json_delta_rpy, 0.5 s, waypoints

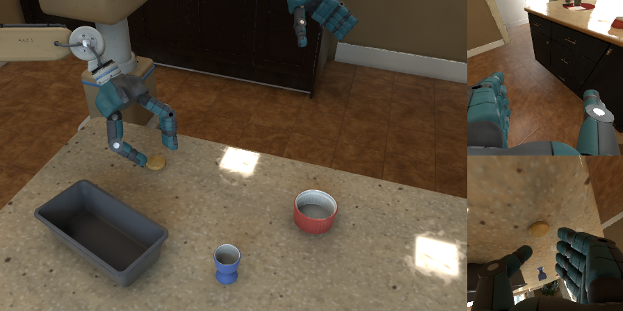R 354 -444 63, 59 -16 -79, 62 71 32, 50, tips 0 -41 181, 43 35 183, 14 35 183, -14 35 183, -43 35 183. L 627 261 81, 66 -51 -55, -62 -78 -2, 156, tips 0 97 180, 43 -93 183, 14 -93 183, -14 -93 183, -43 -93 183. Camera 772 -1182 741, -22 73 -64, 95 31 2

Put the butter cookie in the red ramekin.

{"right": {"position": {"x": 3.3, "y": -0.6, "z": -30.0}, "rotation": {"roll": 0.1, "pitch": 0.0, "yaw": 0.0}, "grip": 0.22, "thumb": {"thumb_x": 0.0, "thumb_y": 8.3, "thumb_z": -1.5}, "index": {"index_x": 0.0, "index_y": -3.9, "index_z": 0.0}, "middle": {"middle_x": 0.0, "middle_y": -3.9, "middle_z": 0.0}, "ring": {"ring_x": 0.0, "ring_y": -3.9, "ring_z": 0.0}, "little": {"little_x": 0.0, "little_y": -3.9, "little_z": 0.0}}, "left": {"position": {"x": -0.2, "y": 0.3, "z": 0.2}, "rotation": {"roll": -0.1, "pitch": -0.1, "yaw": 0.0}}}
